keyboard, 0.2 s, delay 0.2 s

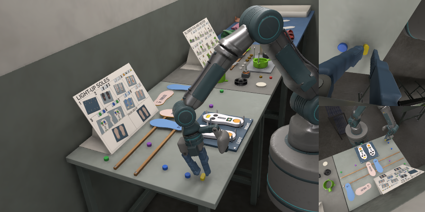R 96 755 902, 26 96 -10, 90 -27 -33, 23. Base. Camera 1594, -5 46 89, 99 10 0

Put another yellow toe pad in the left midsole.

> a3 f5 w1
